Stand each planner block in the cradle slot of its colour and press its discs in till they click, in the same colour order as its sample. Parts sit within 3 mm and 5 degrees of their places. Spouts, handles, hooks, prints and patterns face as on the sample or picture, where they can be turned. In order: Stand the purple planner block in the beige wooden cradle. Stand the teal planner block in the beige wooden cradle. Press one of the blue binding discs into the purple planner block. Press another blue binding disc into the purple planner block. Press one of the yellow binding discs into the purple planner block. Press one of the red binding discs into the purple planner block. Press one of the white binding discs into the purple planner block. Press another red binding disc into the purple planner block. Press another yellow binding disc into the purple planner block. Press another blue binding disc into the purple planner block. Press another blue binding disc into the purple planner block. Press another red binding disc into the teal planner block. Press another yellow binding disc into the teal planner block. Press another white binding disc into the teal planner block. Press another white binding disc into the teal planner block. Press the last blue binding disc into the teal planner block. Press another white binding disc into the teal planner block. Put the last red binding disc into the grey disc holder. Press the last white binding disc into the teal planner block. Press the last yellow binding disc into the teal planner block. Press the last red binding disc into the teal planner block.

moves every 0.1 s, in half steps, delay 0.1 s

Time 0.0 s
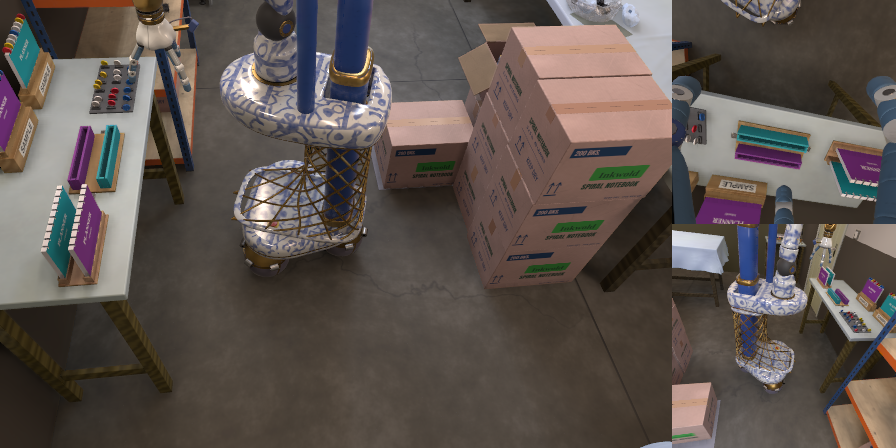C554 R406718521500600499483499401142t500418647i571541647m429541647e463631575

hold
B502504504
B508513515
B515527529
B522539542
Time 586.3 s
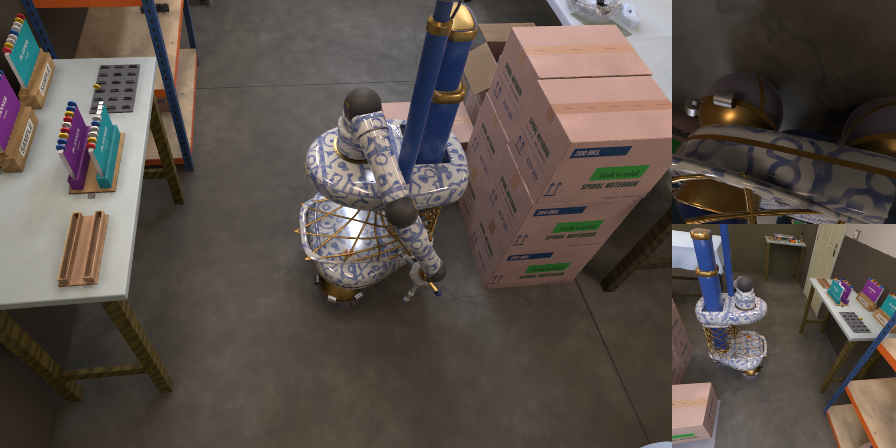C554 R600927505491588546402500482142t500391627i593554631m404555629e566801482

R489506519503500502500e498508503
R491506516503500502500
R492506514503500502500
R491506516505500503500
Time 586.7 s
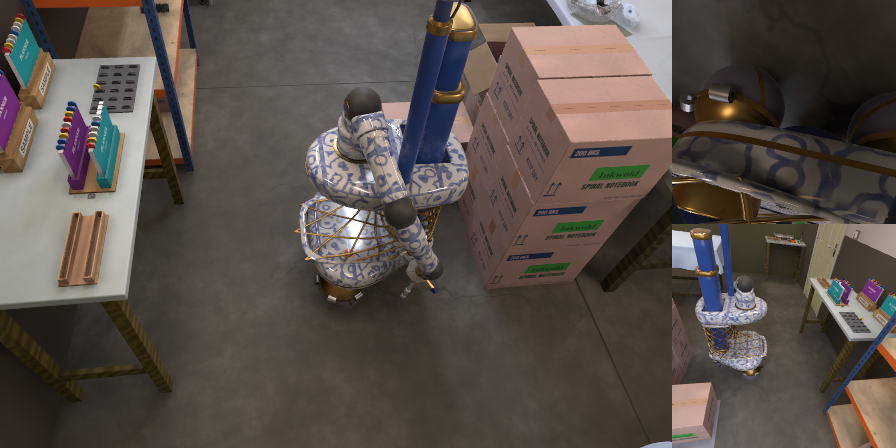C554 R598929509490587548402499482142t500391627i593554631m404555629e566802482

R491504516505500503500
R491504516503500502500
R491504516503500502500
R491506516503500502500
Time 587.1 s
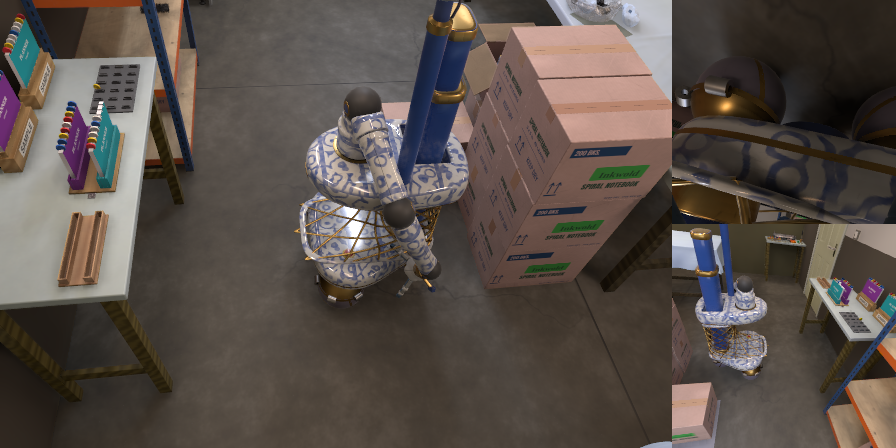C554 R596930512489585551402498482142t500391627i593554631m404555629e565804483

R491506516505500503500
R492504514
R496502507
hold
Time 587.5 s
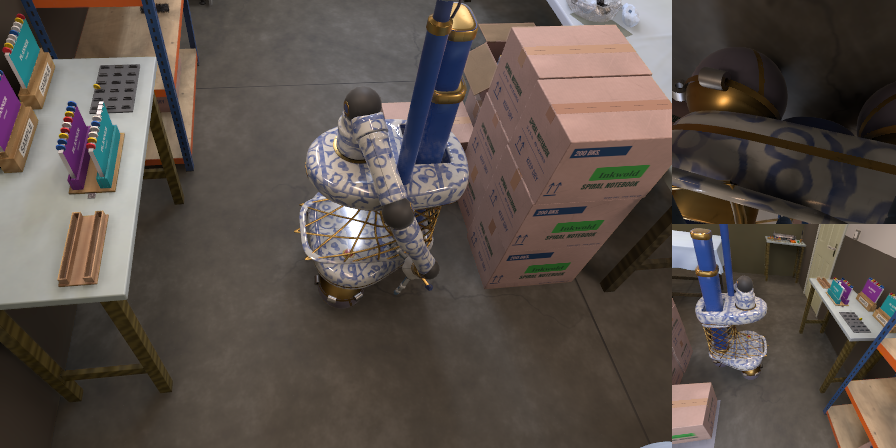C554 R594931515487583554402497482142t500391627i593554631m404555629e565806484

hold
Rt500501501i499499501m501499501
Rt500505504i495498503m505497504
hold
Rt500505504i497498502m504498503
Rt500501501m500500499
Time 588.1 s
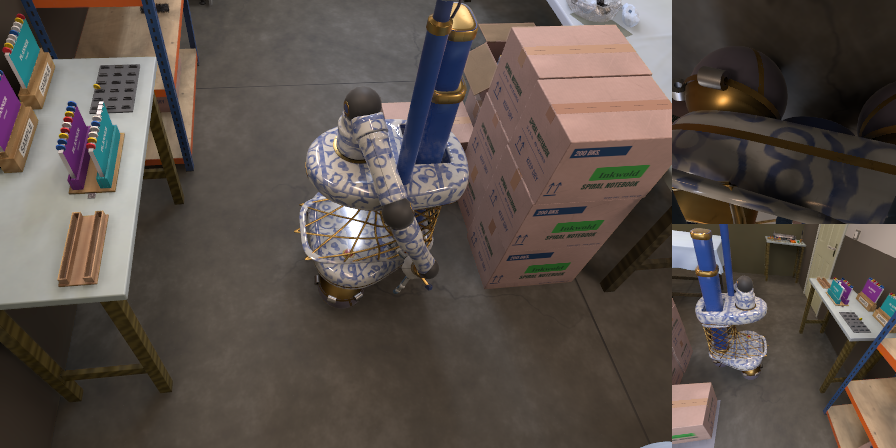C554 R594931516487583554402497482142t500395630i589552633m408553632e565806484

Rt500504503i495497504m504498503
Rt500506504i491495506m508495506
Rt500508505i489494507m510494507
Rt500499500i503502498m502499501
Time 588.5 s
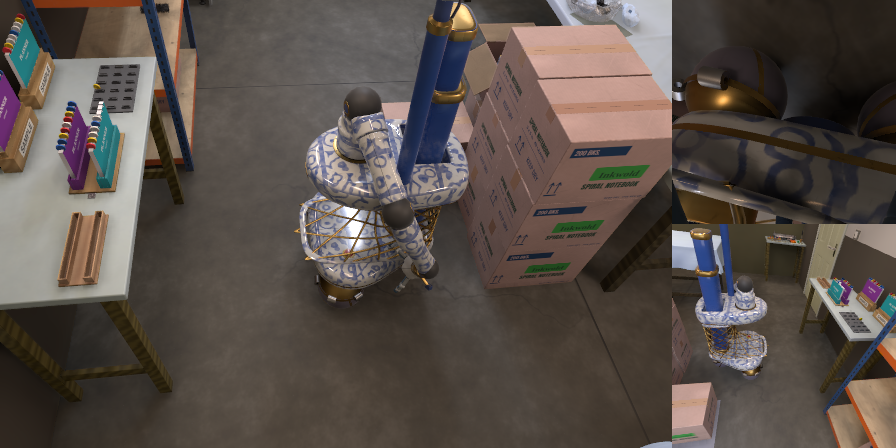C554 R594931516487583554402497482142t500399634i586549636m410552633e565806484

R502500501500500500500t500496498i504503497
Ri505504496
Ri502502498m502500501
Ri500500499m502499501
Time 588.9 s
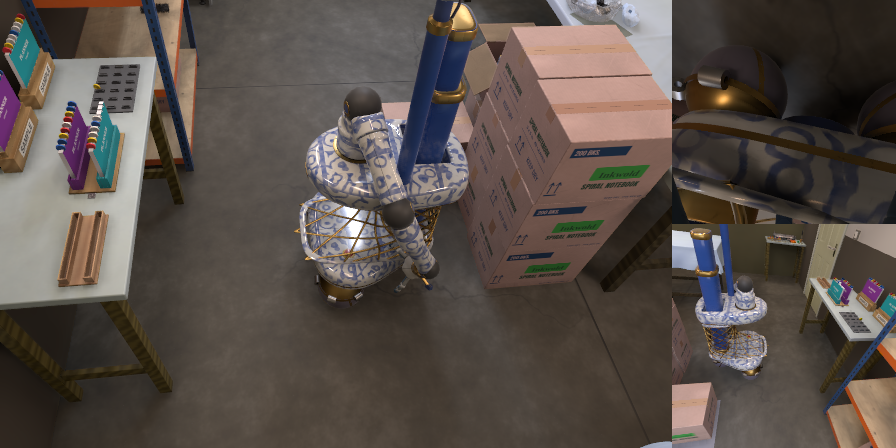C554 R594931516487583554402496482142t500399634i588551634m411552633e565806485

Ri499499500
Rm502499501
hold
R499500497498502499500m502499501
R501500494497502498500
R501498491497504498500
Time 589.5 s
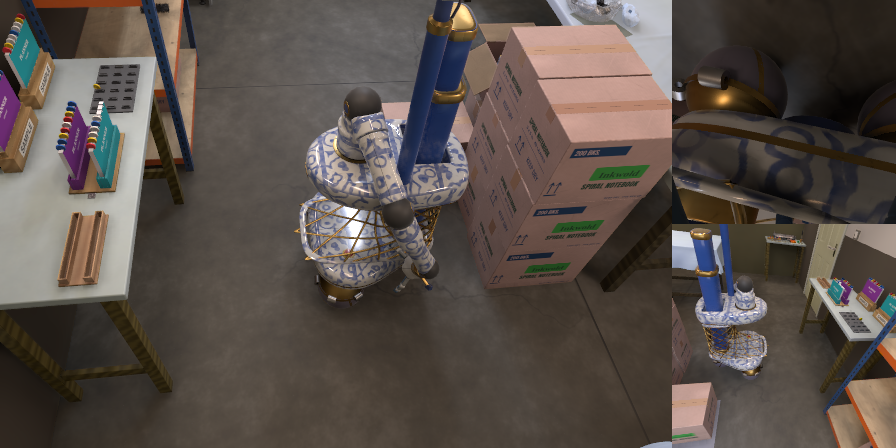C554 R594931515487583554402496483142t500398633i587550634m411551633e565806484

R502498489496504500500i502501499
R502498489494504499500
R502498492495504497500
R502498492495504497500
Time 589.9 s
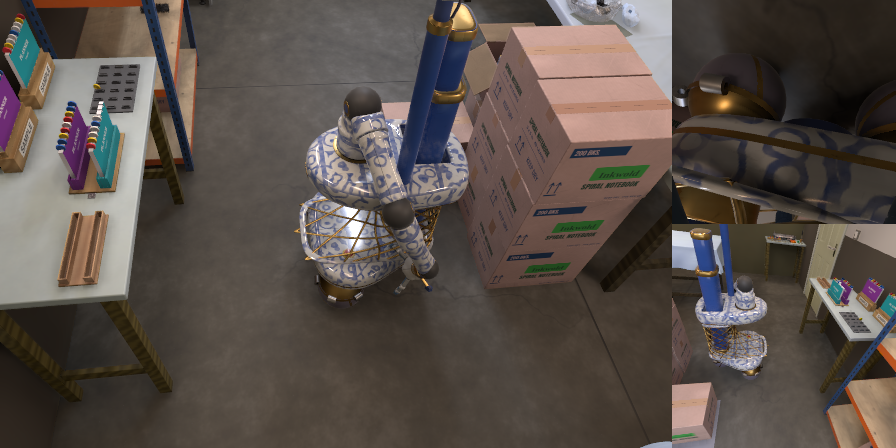C554 R595930513489585551401496486142t500398633i588551634m412551634e565804483

R502498492495504497500
R502498489494504499500
R500496488492504498500
R499494490490504497500
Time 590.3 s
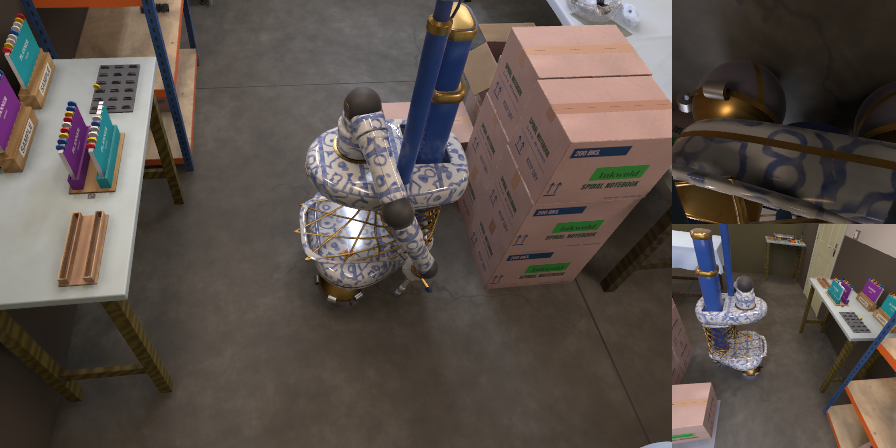C554 R595930511491587549401497489142t500398633i589551633m412551634e565802482

R500494488490506497500m502500501
R502494489489506498500
R500494488488506498500
R502492489489506496500
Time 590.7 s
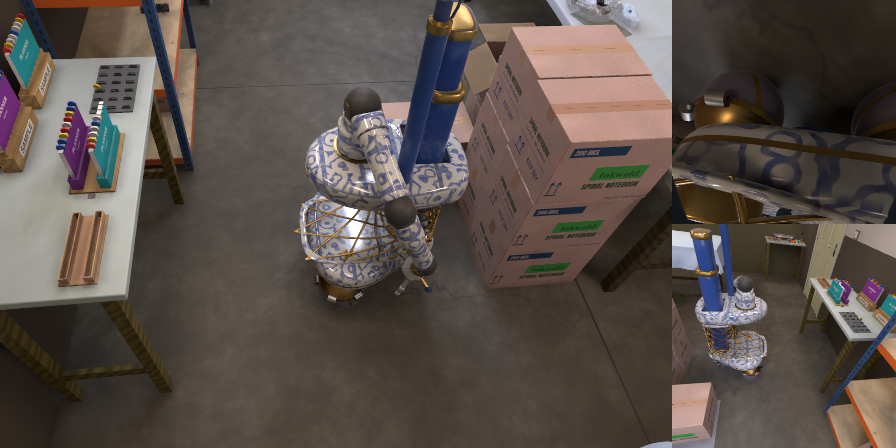C554 R595928509494590543400497493142t500398633i589551633m412551634e565798480

R500492488490506497500
R500494488489504498500m502500501
R500494488489504498500e507482495
R499496490491506499500
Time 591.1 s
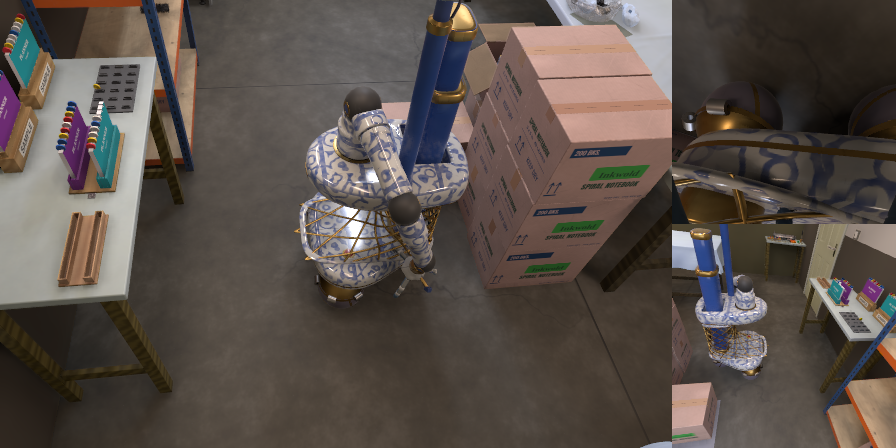C554 R595927506497593537400498497142t500398633i589551633m412551633e567793478

R499500490496506500500
R499502490499506502500
R498502492498506503500
R498500492496506502500
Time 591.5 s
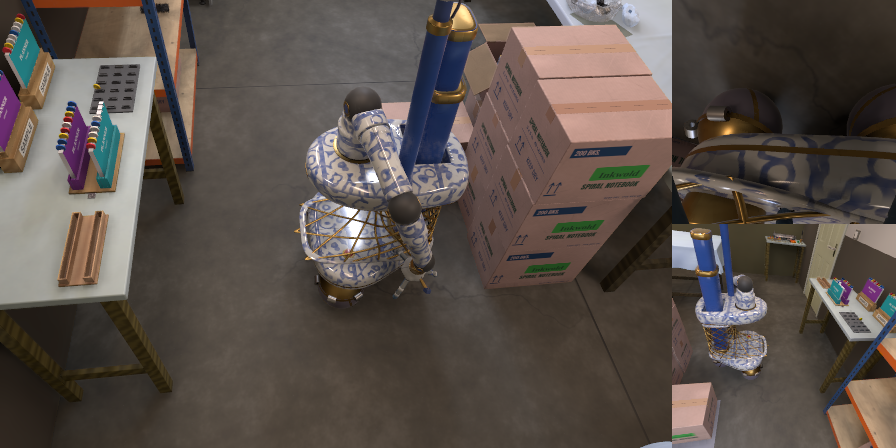C554 R595926504498594535400497501142t500398633i589551633m412552633e567792478

R499500490496506502500
R496502491499506502500m502499501
R498502492499506502500
R499500495497506501500m501498501
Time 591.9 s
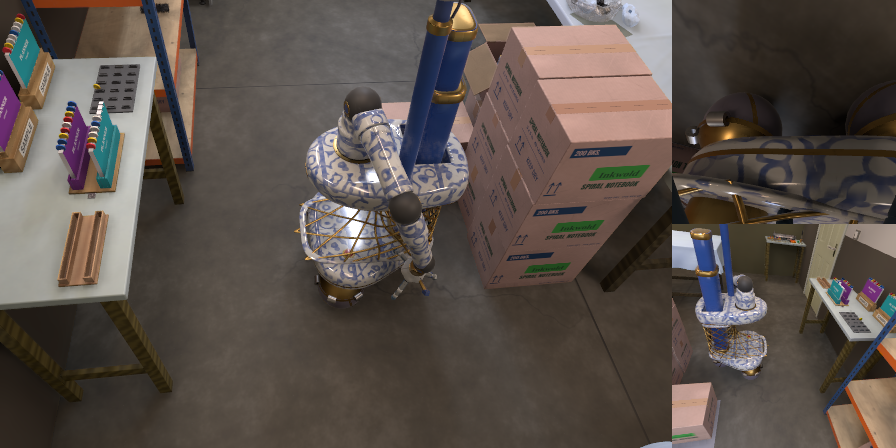C554 R594926502497594535400495506142t500398633i589551633m412552634e567791478

hold
hold
R500502500
Rt500494495i506503496m494503497
Rt500493494i507504495m492504495
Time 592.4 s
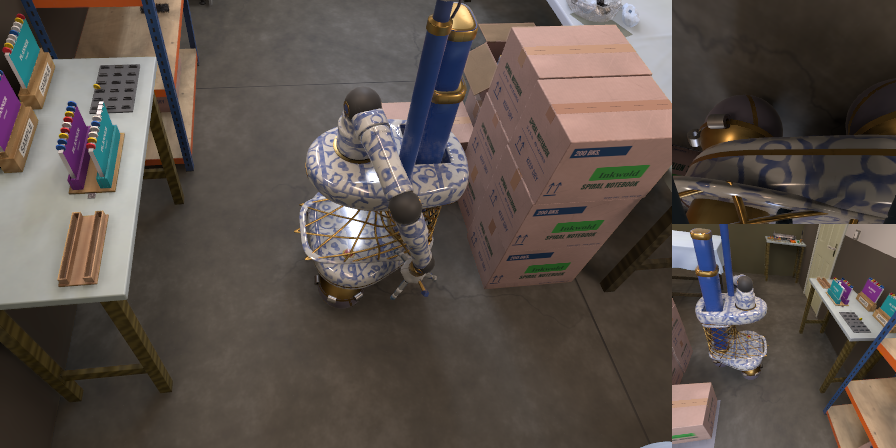C554 R594926502498594534400495508142t500398633i589551633m412551634e567791478

Rm492504494
Rm497502497
Rm500500499
hold
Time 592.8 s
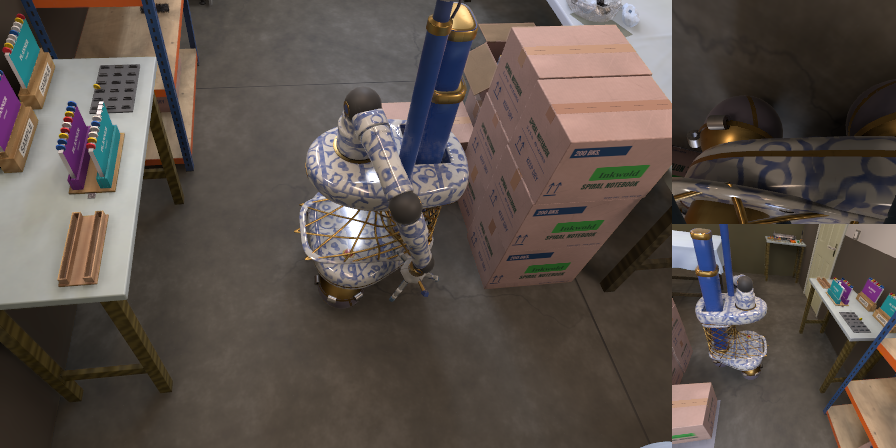C554 R594926502498594533400495508142t500391627i595555629m404555628e568791478

hold
Rm499501499
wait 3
R502496497
R503494490
R504492489498498499500
R504492489
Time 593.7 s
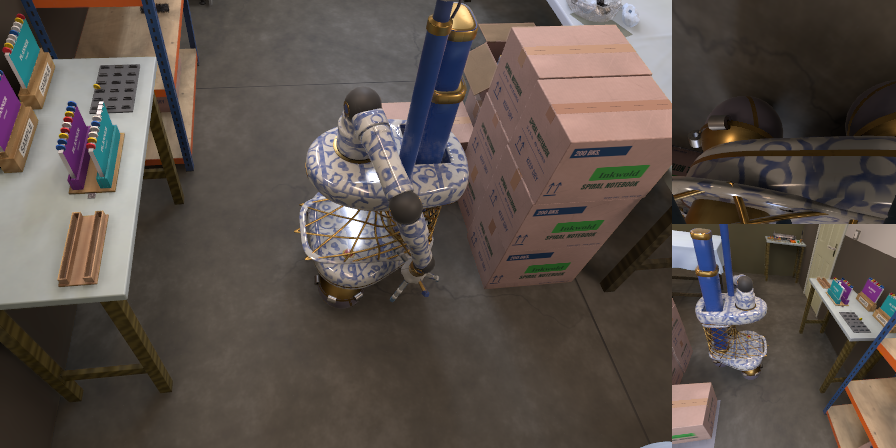C554 R595926501498594533400495508142t500391627i595555629m405555629e567790477

R502490488496500500500
R503490486496502500500
R503488486496502500500
R502488485496504500500e497488494
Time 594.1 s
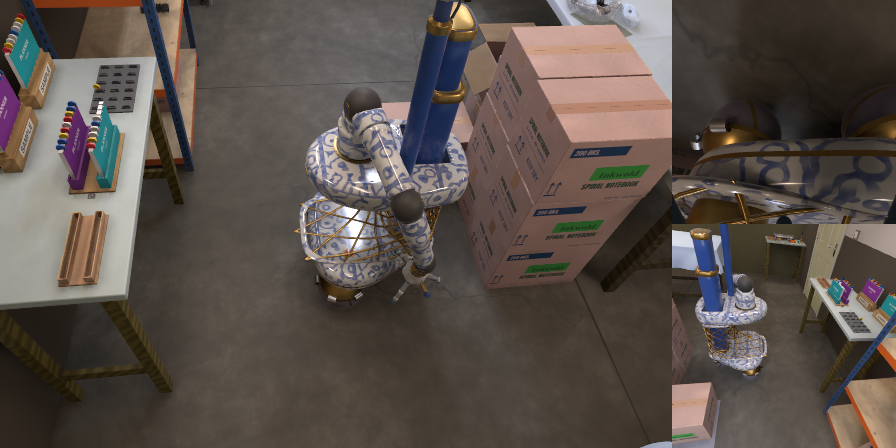C554 R595924498498595531400496508142t500391627i595555629m405555629e568788477

R501486482495504501500e491486492
R501484482495504501500
R503484483494502499500
R502484485494502499500
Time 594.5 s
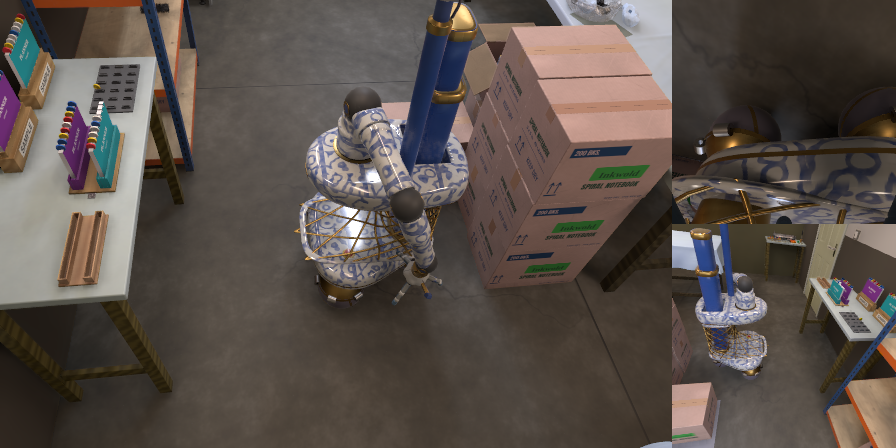C554 R596921494498596528401495510142t500391627i595555629m405555629e568785476

R502482485493504500500e503478495
R501484487
R501490491497502501500
hold
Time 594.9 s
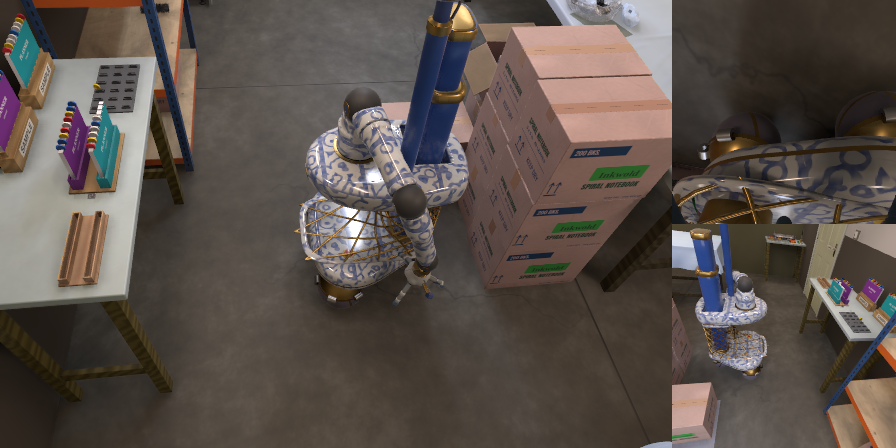C554 R596918491499597523401496513142t500391627i595555629m405555629e568780475

R500498500498500499500
hold
R500500500
R500500500
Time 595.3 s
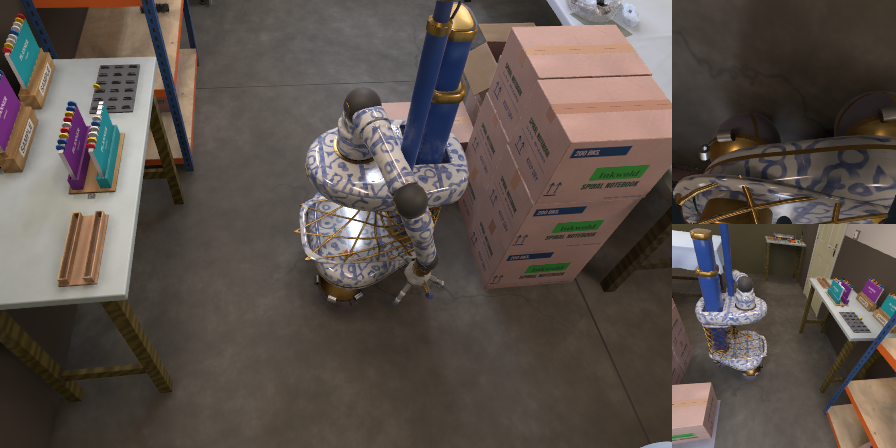C554 R596917491500597523401497513142t500391627i595555629m405555629e569779475

hold
R500498500e499500497
Re499500495
R500500500e503502495
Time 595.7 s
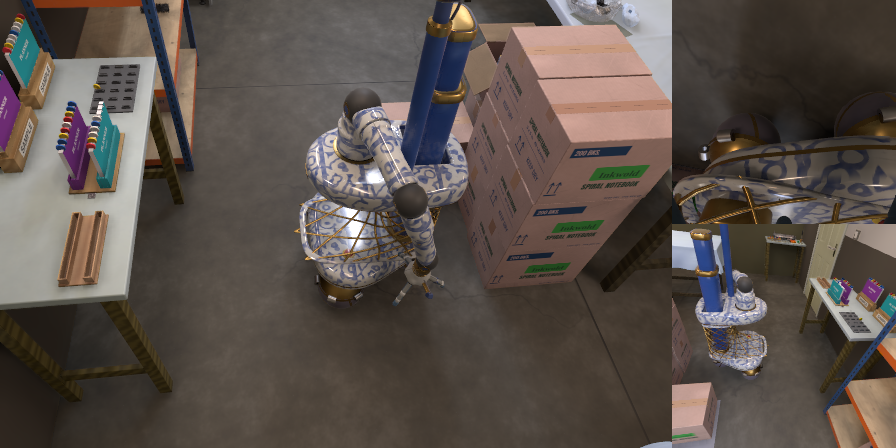C554 R596917491500597522401497513142t500391627i595555629m405555629e569779475

R500500500
Re501502498
hold
hold
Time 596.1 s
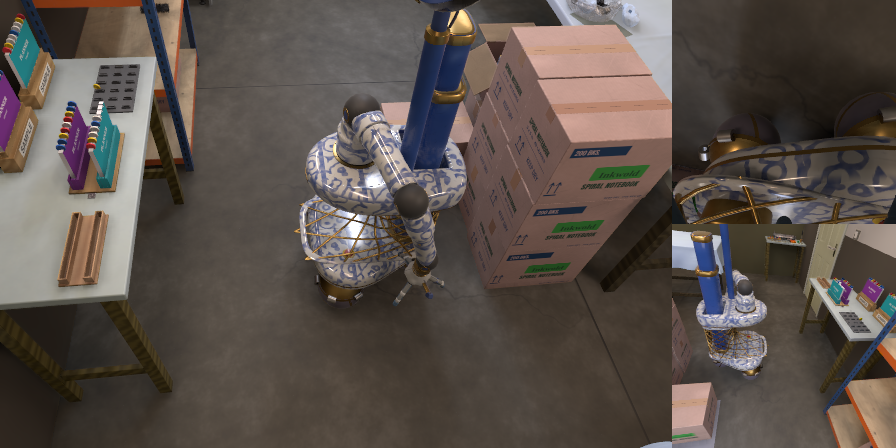C554 R596917491500597522401497513142t500391627i595555629m405555629e569779474

hold
hold
R506500506505492496500e498508499
R513502510507486492500
R518502513508482491500
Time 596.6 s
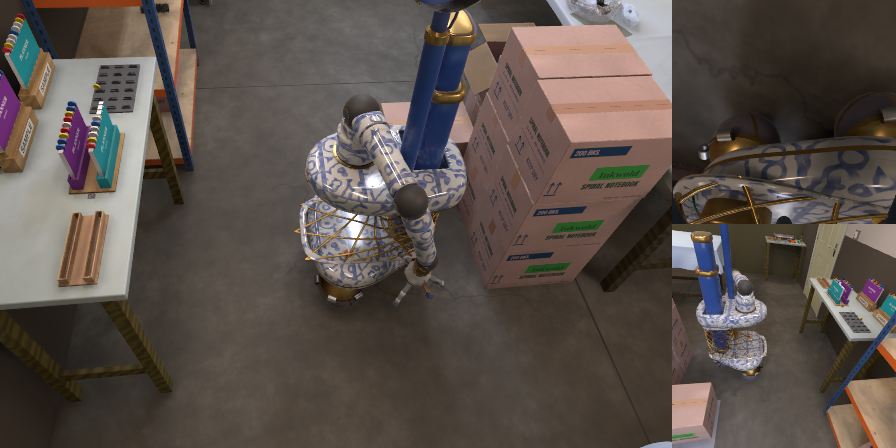C554 R597917491500597524401498511142t500391627i595555629m405555629e569780474

R518502513509480489500e486516497
R518502513510480487500e481516496
R517502514508480486500e473520494
R517500514507480488500
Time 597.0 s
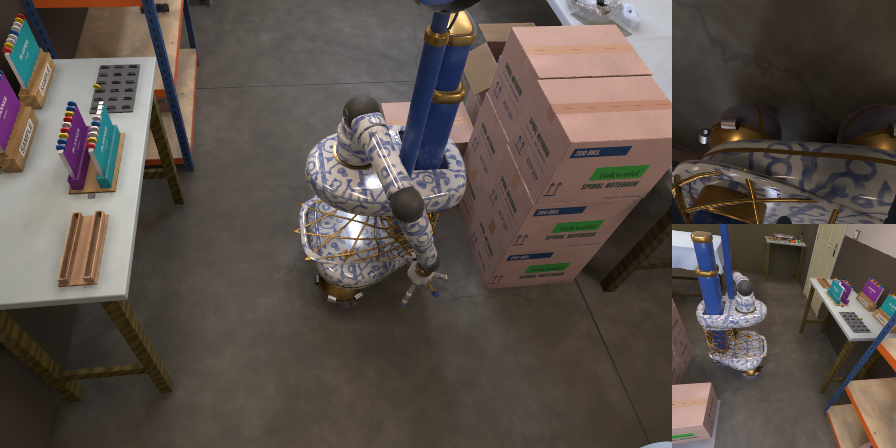C554 R600918494504595529400505497142t500391627i595555629m405555629e566783473

R519502515509480489500
R519502515509480489500
R518502513510480487500
R516502512509482489500
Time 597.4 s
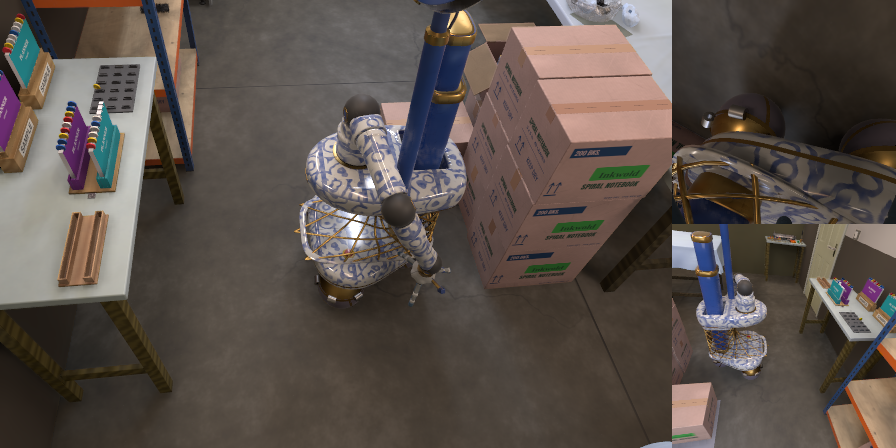C554 R604918497507593536402514483142t500391627i595555629m405555629e561788472

R516502512508484491500
hold
R502500504502498497500
hold
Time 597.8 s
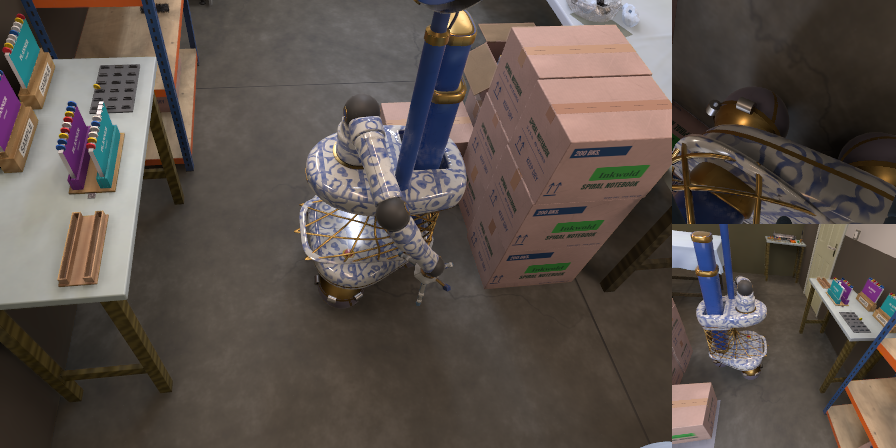C554 R607919499509591541406521473142t500391627i595555629m405555629e558793473

hold
hold
R500498500
Re499500495
Re498500492
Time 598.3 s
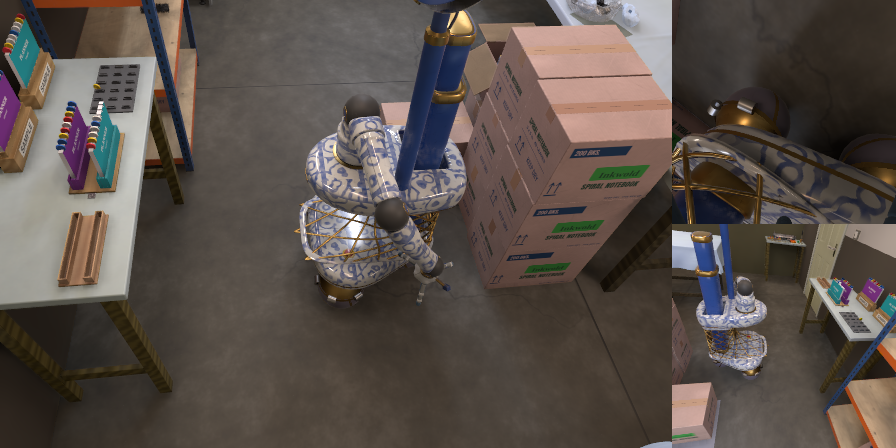C554 R608918500510591541406522473142t500391627i595555629m405555629e558793473

Re498502492
Re498500492
Re495504493
Re495504493
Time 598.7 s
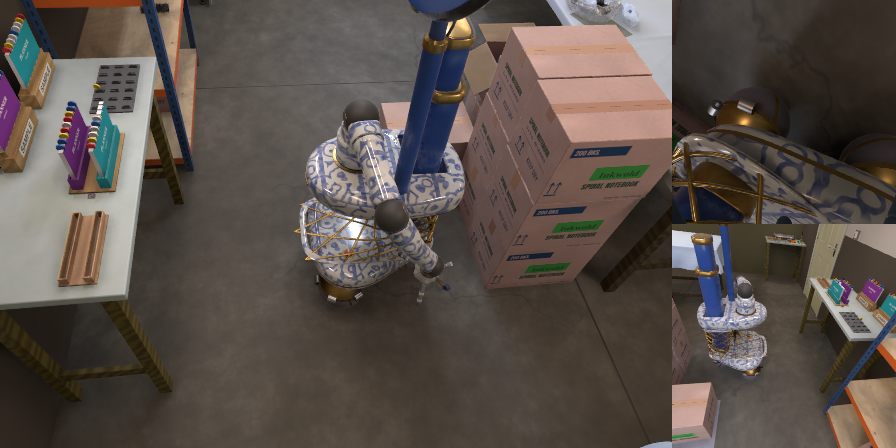C554 R608918500510591541406522473142t500391627i595555629m405555629e558793471

Re497504494
R500502500
hold
hold
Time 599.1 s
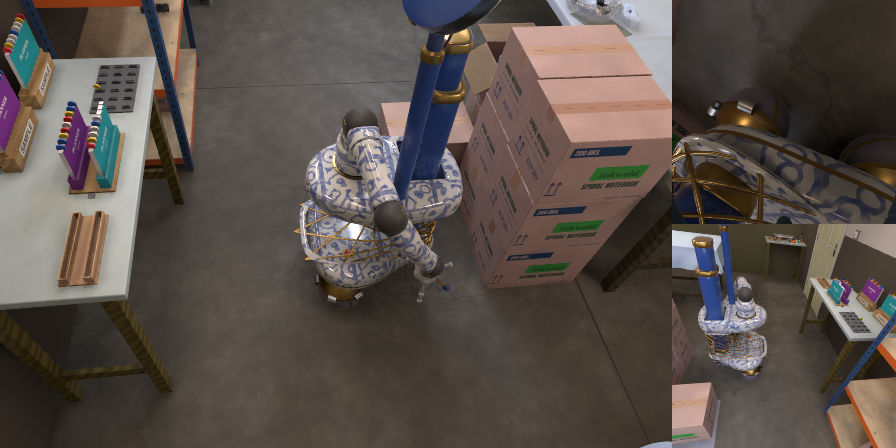C554 R608918500510591541406522473142t500391627i595555629m405555629e557793470

hold
hold
R498506503501500503500
R495514509504500505500
